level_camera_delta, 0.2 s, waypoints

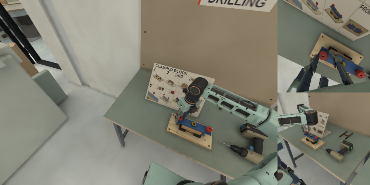R 268 657 369, 0 100 1, 95 0 31, 46. Base. Head 26 49. Camera 772, 0 75 66, 100 0 0

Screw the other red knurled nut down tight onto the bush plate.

R500500500500468500475 B500500500
